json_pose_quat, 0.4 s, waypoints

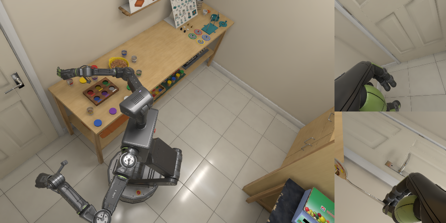R 692 -351 223, 83 -50 -25, 48 87 -13, 0, tips 15 40 125, 22 51 126, 4 53 125, -12 48 122, -28 50 109. L 447 391 164, -1 0 -100, -100 9 1, 26, tips 15 -26 125, 24 -67 126, 6 -67 126, -10 -40 66, -21 -39 60. Base. Camera -46 639 1551, -5 -55 -83, -97 -18 18
{"right": {"position": [0.692, -0.351, 0.223], "rotation": [0.578, 0.161, 0.774, -0.203], "gripper": 0.000, "thumb": [0.015, 0.040, 0.125], "index": [0.022, 0.051, 0.126], "middle": [0.004, 0.053, 0.125], "ring": [-0.012, 0.048, 0.122], "little": [-0.028, 0.050, 0.109]}, "left": {"position": [0.447, 0.391, 0.164], "rotation": [0.003, 0.675, -0.738, -0.002], "gripper": 0.026, "thumb": [0.015, -0.026, 0.125], "index": [0.024, -0.067, 0.126], "middle": [0.006, -0.067, 0.126], "ring": [-0.010, -0.040, 0.066], "little": [-0.021, -0.039, 0.060]}, "base": [0.000, 0.000, 0.000]}

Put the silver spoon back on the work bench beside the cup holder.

{"right": {"position": [0.678, -0.341, 0.203], "rotation": [0.442, 0.333, 0.825, -0.117], "thumb": [0.018, 0.069, 0.111], "index": [0.018, 0.028, 0.114], "middle": [0.004, 0.051, 0.124], "ring": [-0.011, 0.043, 0.119]}, "left": {"thumb": [0.015, -0.026, 0.124], "index": [0.024, -0.068, 0.126], "middle": [0.006, -0.068, 0.126]}}
